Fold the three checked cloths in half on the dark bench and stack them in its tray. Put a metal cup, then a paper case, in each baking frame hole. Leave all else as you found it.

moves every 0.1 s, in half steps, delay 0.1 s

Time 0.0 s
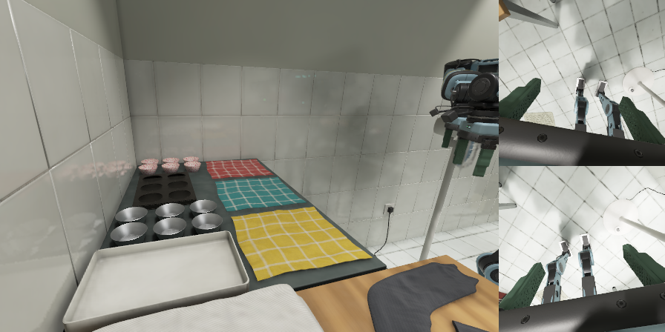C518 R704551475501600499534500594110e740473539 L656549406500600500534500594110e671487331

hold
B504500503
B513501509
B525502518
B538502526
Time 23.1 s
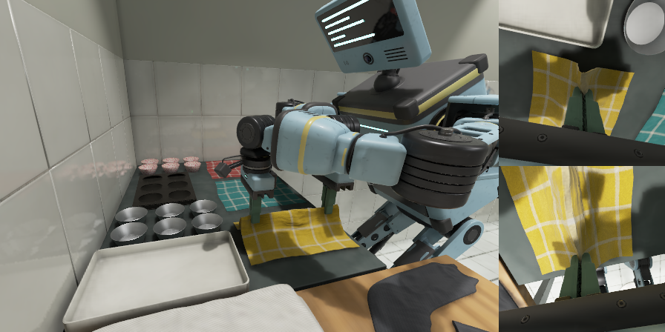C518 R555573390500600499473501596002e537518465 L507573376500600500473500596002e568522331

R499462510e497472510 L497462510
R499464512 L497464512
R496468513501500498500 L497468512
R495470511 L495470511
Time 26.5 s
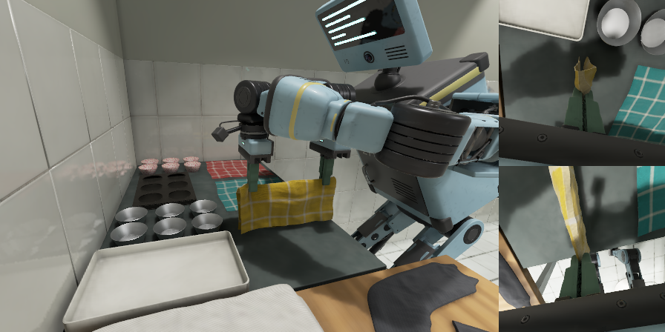C518 R553558396501600498473503596002e534512472 L505558383500600499473501596002e564515337

R496512513494500498500 L496514513494500498500
R495514515494500498500 L495516515494500498500
R494516519492500498500 L494516519494500498500
R493518523492500498500 L493518523494500498500
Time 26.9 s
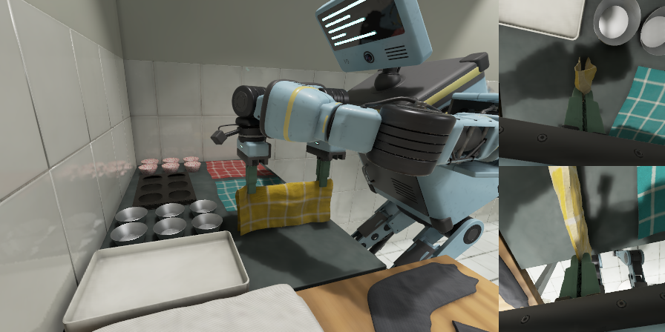C518 R553561399502600493473507596002e532515478 L504561386502600495473506596002e562516341

R493520525492500498500 L492520527494500498500
R492522527490500497500 L492522527494500498500
R491524531491500495500 L492524529494500498500
R491526531491500495500e488518549 L490524533492500500500
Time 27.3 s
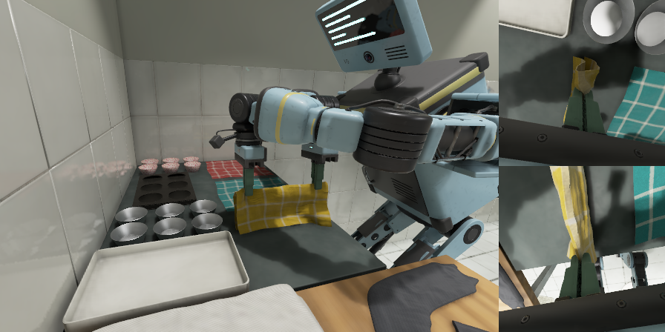C518 R551566405504599486473514595002e529520488 L502566391503599490473510596002e558518348

R491526531490500497500 L490526533492500500500
R490526533490500497500 L491526531492500498500
R490528533490500497500 L491526531494500498500
R491530531492500498500 L491530531494500498500
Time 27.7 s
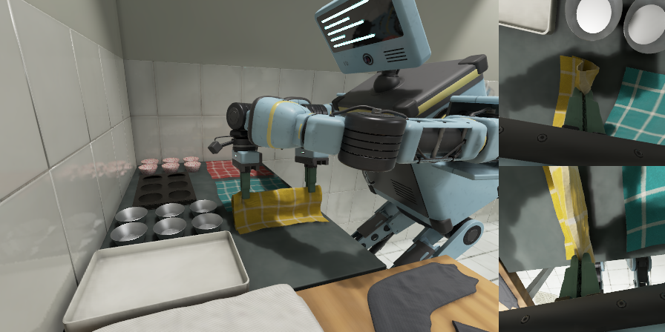C518 R549571411506598480474521594002e527523496 L501571397504599485473515595002e555520355

R492530529492500498500 L492530529492500498500
R491530524492500498500 L492530527494500498500
R493530523492500498500 L495530526494500498500
R494528521492500498500 L494528521494500498500
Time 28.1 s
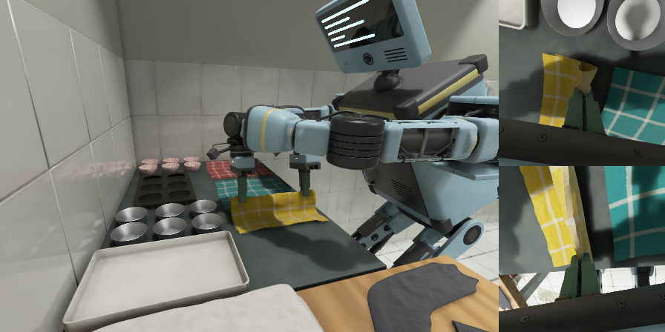C518 R547578418508596473474528592002e527530509 L499578404506598480473521594002e553523365

R494526519492500498500 L495526517496500501500
R495524515494500498500 L496524513496500501500
R496522513496500499500 L497522512496500499500
R497518510496500499500 L497518510
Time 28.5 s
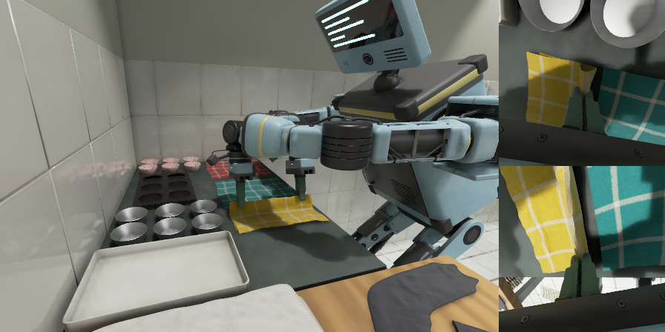C518 R546584422509594469475533591002e529535515 L498584408506597477473524593002e552526371

R498514508 L498512508498500499500
L499506504
hold
R498504499500500500500
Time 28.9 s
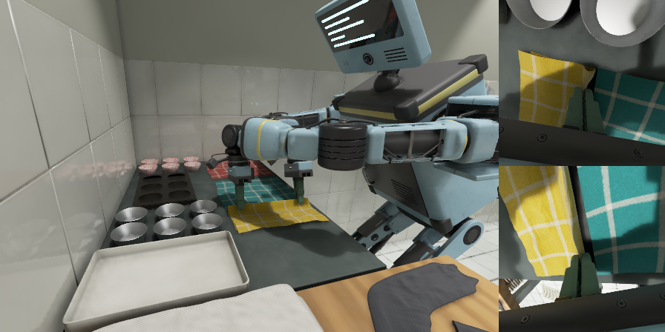C518 R546586423510594467475534590002e529536517 L497586409507597475473526593002e552526373

hold
hold
hold
R500498500 L501496498
R501490498 L501490496
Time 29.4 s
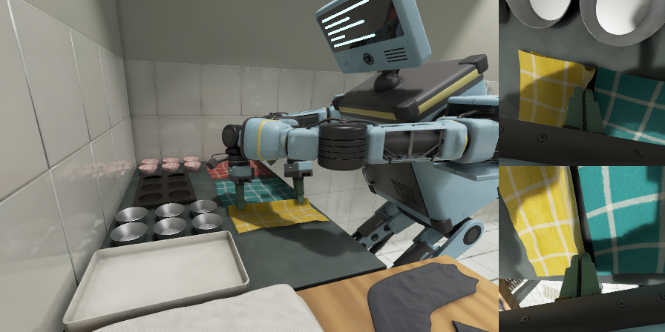C518 R546586423510594467475535590002e529536517 L497586409507597475473526593002e552526373

R502484494 L500484494
R503478490 L502478492
R503472488 L503472490
R503468488e496476486 L503468488
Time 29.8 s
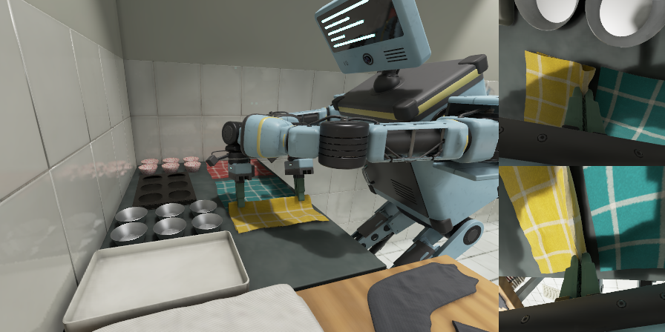C518 R546582422510594467475534590002e528534515 L498582408507597475473525593002e552524371

R502464486e496474486 L504464487
R503460482e495476480 L502460486
R504458478e496478478 L501458484
R503456476e497476476 L501456482500502500500
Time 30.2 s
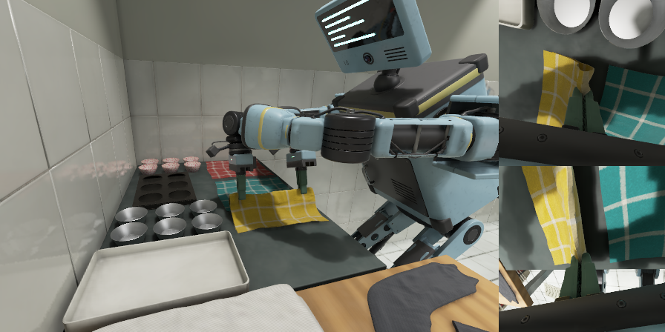C518 R547575419510594467475534590002e528530512 L498575406507597476473525593002e552520368

R502450473499508504500e497468468 L502452480501508504500
R502452471498514506500e498464466 L502452480504512507500
R499450466498516508500 L499450477505516510500
R496450463500518508500 L497450476505516510500
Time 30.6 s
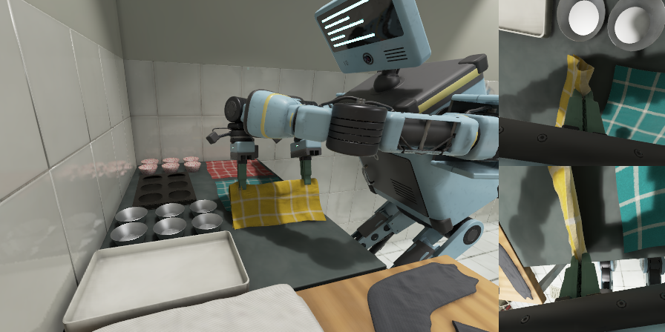C518 R547563412505594466480534592002e527521504 L498563401501597477478523595002e554514360

R494454463500518508500 L492454477505516510500
R493456460498518508500 L490458476505516510500
R492460458498516506500 L488460478505516510500
R488464457498516506500 L485464479505516510500
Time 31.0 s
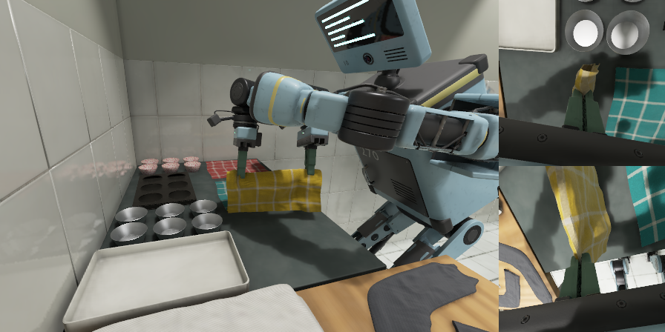C518 R546553404495594466490534594002e528514494 L497553396491598482489517598002e557509353

R483470458500516508500 L481470480505516510500
R481474457500516508500 L478474481505514510500
R481480457498514506500 L478480483504514507500
R480484461498514506500 L477484485504512507500
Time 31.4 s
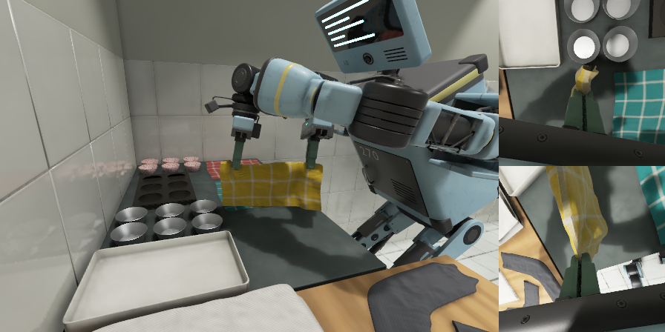C518 R542547394486593467500534594002e530509485 L493547391483598487499513599002e559507349

R477488464498512506500e513478469 L475490486504512507500
R477492464498512506500e513482469 L476492489504510507500e505498491
R480494467498510506500 L478496491504510507500
R481496472499508504500 L479496494502508507500
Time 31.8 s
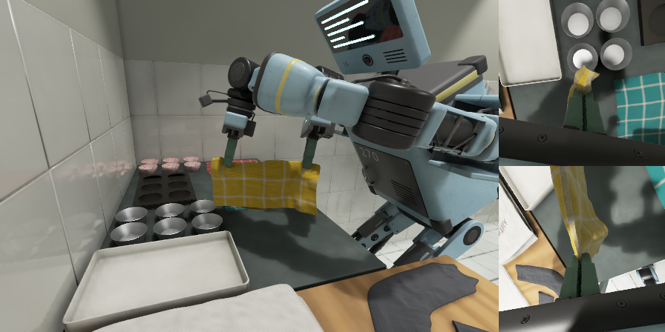C518 R537544386479592467507535594002e533505478 L487544389476597492507510599002e560507347

R483502478501506502500 L481504494501506504500
R487500481499506502500 L483500495501506502500
R493500490 L490500497501504502500
R499500496499500502500
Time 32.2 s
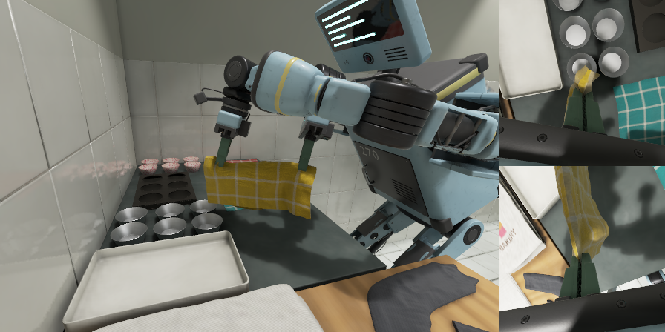C518 R534545382476592469511535593002e535505474 L484545387474596494512509599002e560508347

hold
hold
hold
B503499503
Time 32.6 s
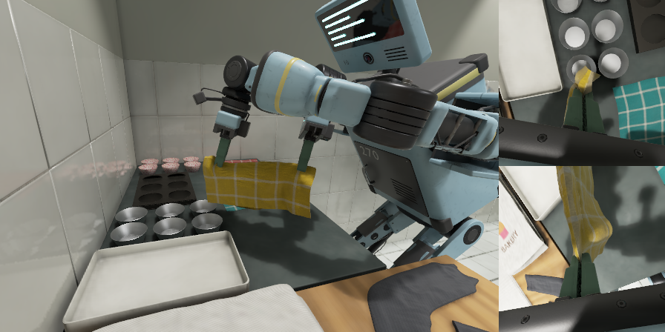C518 R534545382475592469510535593002e535505474 L484545388473596495512509599002e560508347

B512496512
B526491525
B539486538
B549483547
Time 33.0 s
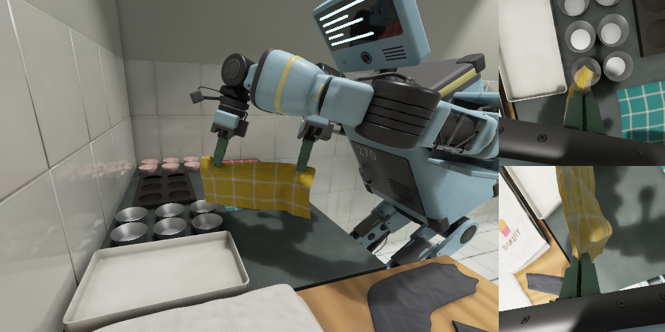C518 R530544377477592467506535594002e523505468 L480544381473596493506509599002e556508343

B555482552
B555482552
B551483549
B542485541
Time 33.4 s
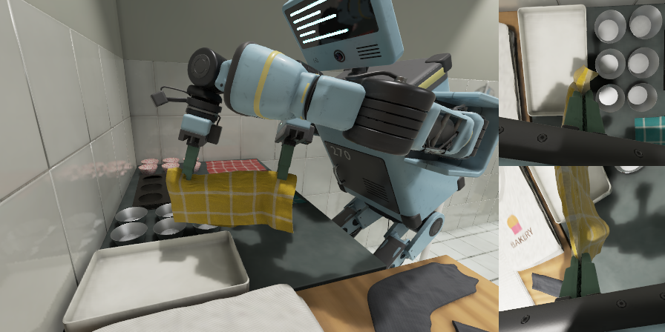C518 R518545365482592465493535594002e502505456 L468545362475596490493509599002e551508336

R504498501 B530489530
B516494516
hold
hold
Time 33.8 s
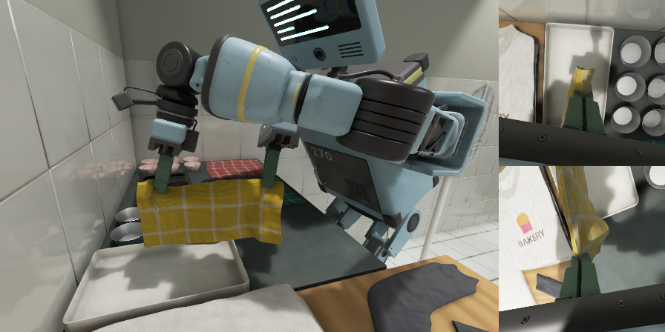C518 R511545356486592463484535592002e487505445 L462545347476596487484509598002e546508330

hold
hold
hold
hold
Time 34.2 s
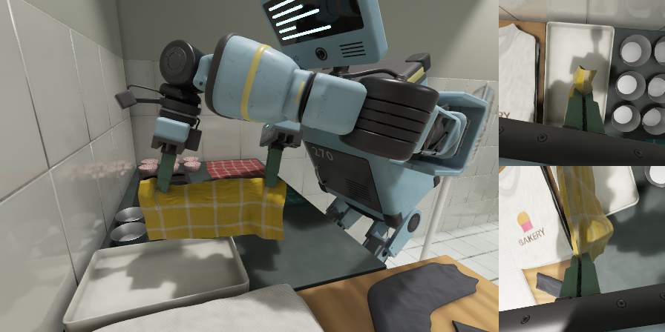C518 R512545356485592463484535592002e488505445 L463545348476596487484509598002e547508330

hold
hold
R500500500 L500500500
hold
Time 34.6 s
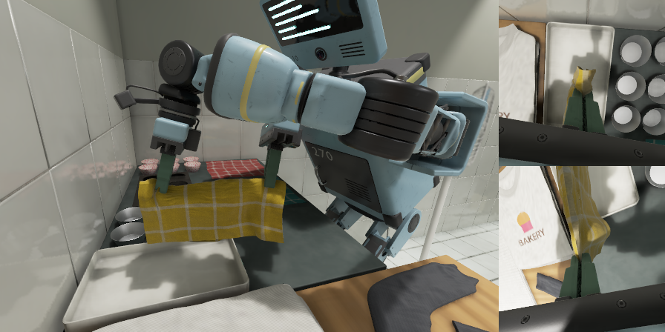C518 R512545356485592463484535592002e487505445 L463545348476596487484509598002e547508330

hold
hold
hold
hold
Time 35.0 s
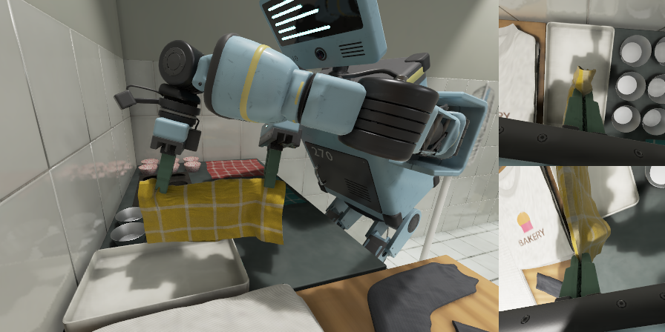C518 R512545356485592463484535592002e487505445 L463545348476596487484509598002e547508330

hold
hold
hold
hold
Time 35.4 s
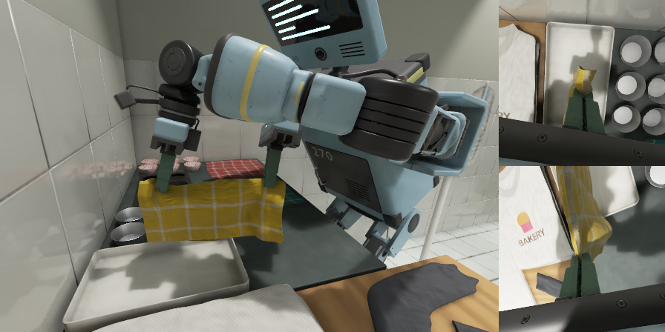C518 R512545356485592463484535592002e487505445 L463545348476596487484509598002e547508330

hold
hold
hold
hold
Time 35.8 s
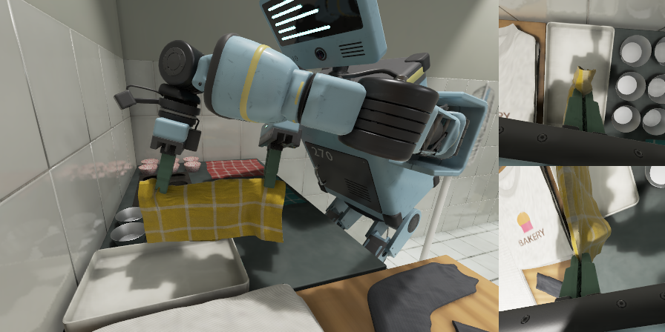C518 R512545356485592463484535592002e487505445 L463545348476596487484509598002e547508330

hold
hold
hold
B502500500
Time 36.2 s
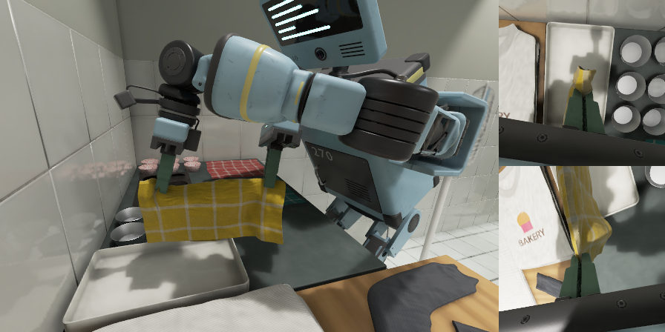C518 R512545356485592463484535592002e487505445 L463545348476596487484509598002e547508330

B512499501
B527498502
B539497502
B541497502
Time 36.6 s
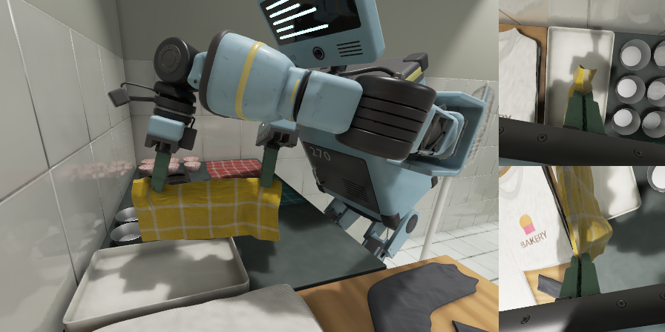C518 R506544353485592463484535592002e478505441 L457544345475596487483509598002e538507326

B533497502
B517499501
hold
hold
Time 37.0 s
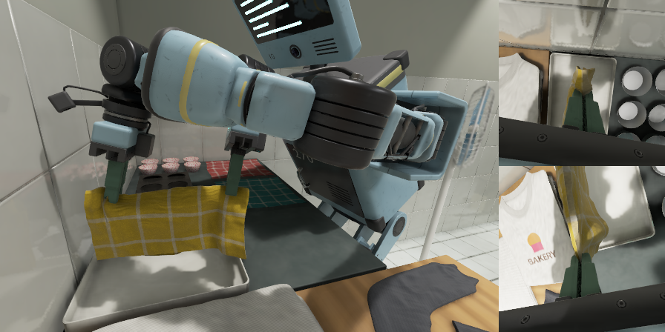C518 R494545347486592463484535592002e470505436 L445545339476596487483509598002e530508322

hold
hold
hold
hold
